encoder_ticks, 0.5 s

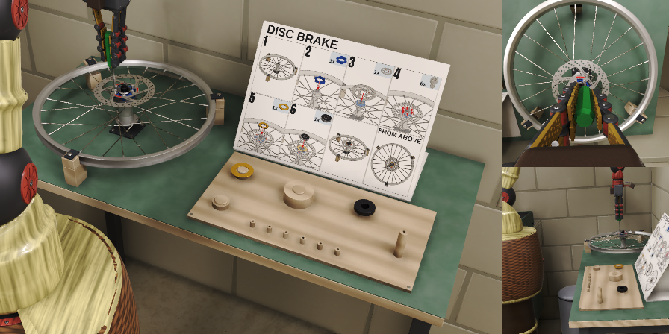R joints 0 22 26 79 0 52 -161, 670 7 203, 0 0 -100, 32 95 0, 21. Torso joints 251. Base. Camera -619 -385 969, 78 4 -63, 9 -99 4
2042,2297,2343,2950,2050,2645,218,21,251,0,0,2048

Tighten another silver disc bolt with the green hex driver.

2042,2301,2346,2949,2050,2638,219,12,251,0,0,2048
